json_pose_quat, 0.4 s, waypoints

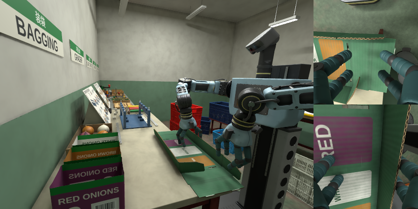R 420 -63 829, -24 1 -97, -97 4 24, 87, tips 19 -55 130, 19 49 131, -19 49 131, -19 -47 131. L 430 201 882, 0 -21 -98, 4 98 -21, 42, tips 18 29 131, 19 -29 131, -19 -30 131, -19 29 131. Base. Camera 818 548 1158, -31 -93 -19, -95 31 3
{"right": {"position": [0.420, -0.063, 0.829], "rotation": [0.084, 0.687, -0.716, -0.086], "gripper": 0.087, "thumb": [0.019, -0.055, 0.130], "index": [0.019, 0.049, 0.131], "middle": [-0.019, 0.049, 0.131], "ring": [-0.019, -0.047, 0.131]}, "left": {"position": [0.430, 0.201, 0.882], "rotation": [0.003, 0.019, 0.994, -0.106], "gripper": 0.042, "thumb": [0.018, 0.029, 0.131], "index": [0.019, -0.029, 0.131], "middle": [-0.019, -0.030, 0.131], "ring": [-0.019, 0.029, 0.131]}, "base": [0.000, 0.000, 0.000]}

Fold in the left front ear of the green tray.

{"right": {"position": [0.417, -0.063, 0.821], "rotation": [0.096, 0.686, -0.715, -0.100], "gripper": 0.072, "thumb": [0.019, -0.049, 0.131], "index": [0.019, 0.047, 0.131], "middle": [-0.019, 0.048, 0.131], "ring": [-0.019, -0.050, 0.131]}, "left": {"position": [0.370, 0.221, 0.842], "rotation": [-0.003, 0.020, 0.994, -0.106], "middle": [-0.019, -0.029, 0.131]}}
